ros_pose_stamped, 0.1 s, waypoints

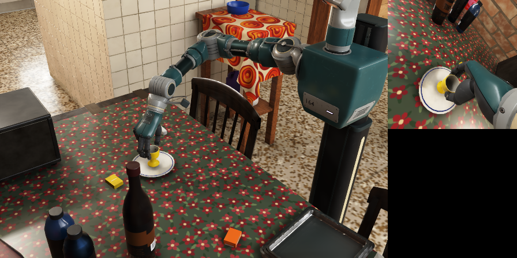R 519 -323 66, -1 1 -100, 91 42 0, 39, tips 14 21 124, 24 75 125, 6 74 125, -10 43 56, -22 42 51. Camera 1032 652 856, -49 -69 -54, -82 58 0
pose: {position: {x: 0.5190, y: -0.3230, z: 0.0656}, orientation: {x: -0.539, y: -0.842, z: -0.001, w: 0.005}}
gripper: {position: 0.0387}
thumb: {thumb_x: 0.0144, thumb_y: 0.0209, thumb_z: 0.1240}
index: {index_x: 0.0238, index_y: 0.0753, index_z: 0.1255}
middle: {middle_x: 0.0059, middle_y: 0.0739, middle_z: 0.1253}
ring: {ring_x: -0.0099, ring_y: 0.0433, ring_z: 0.0558}
little: {little_x: -0.0220, little_y: 0.0420, little_z: 0.0509}

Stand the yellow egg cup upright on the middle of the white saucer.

pose: {position: {x: 0.5204, y: -0.3234, z: 0.0609}, orientation: {x: -0.541, y: -0.841, z: 0.003, w: 0.006}}
gripper: {position: 0.0241}
thumb: {thumb_x: 0.0169, thumb_y: 0.0394, thumb_z: 0.1200}
index: {index_x: 0.0225, index_y: 0.0634, index_z: 0.1234}
middle: {middle_x: 0.0065, middle_y: 0.0665, middle_z: 0.1227}
ring: {ring_x: -0.0100, ring_y: 0.0436, ring_z: 0.0555}
little: {little_x: -0.0217, little_y: 0.0421, little_z: 0.0511}
